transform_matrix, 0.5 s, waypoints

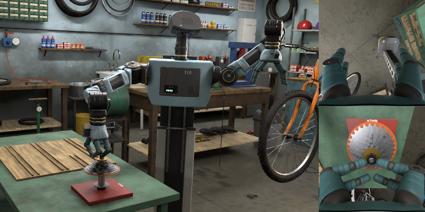R 596 -312 144, 0 0 -100, 80 60 0, 16, tips 19 -16 109, 19 16 109, -19 10 108, -19 -10 108. L 353 369 444, 0 0 -100, 0 -100 0, 112, tips 19 66 131, 19 -66 131, -19 -66 131, -19 66 131. Base. Camera 1946 -57 595, -98 -2 -17, -3 100 4
right matrix: -0.596 0.803 -0.003 0.596 0.803 0.596 0.000 -0.312 0.002 -0.002 -1.000 0.144; gripper: 0.016; thumb: 0.019 -0.016 0.109; index: 0.019 0.016 0.109; middle: -0.019 0.010 0.108; ring: -0.019 -0.010 0.108
left matrix: 1.000 0.000 -0.002 0.353 0.000 -1.000 -0.001 0.369 -0.002 0.001 -1.000 0.444; gripper: 0.112; thumb: 0.019 0.066 0.131; index: 0.019 -0.066 0.131; middle: -0.019 -0.066 0.131; ring: -0.019 0.066 0.131
base: 0.000 0.000 0.000

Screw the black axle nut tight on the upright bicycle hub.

right matrix: -0.904 0.428 -0.004 0.602 0.428 0.904 -0.002 -0.304 0.002 -0.003 -1.000 0.143; gripper: 0.015; middle: -0.019 0.015 0.108; ring: -0.019 -0.015 0.108
left matrix: 1.000 0.000 -0.001 0.353 0.000 -1.000 0.000 0.369 -0.001 0.000 -1.000 0.444
